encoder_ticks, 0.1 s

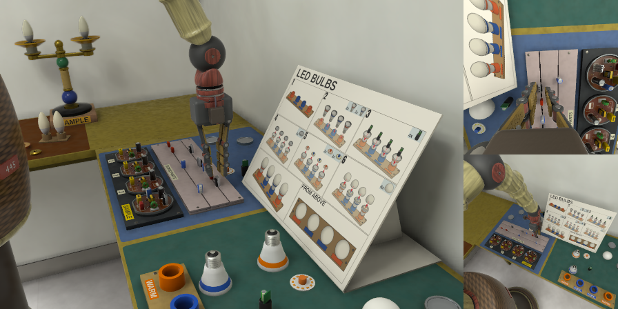R joints -26 44 40 73 0 23 89, 559 262 843, 0 0 -100, -89 -46 0, 19. Torso joints 408. Base. Camera 735 -705 1286, -13 91 -39, 99 11 -6
1749,2545,2498,2881,2045,2315,3065,19,408,0,0,2048

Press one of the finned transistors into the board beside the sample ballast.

1748,2547,2500,2880,2043,2310,3067,19,408,0,0,2048
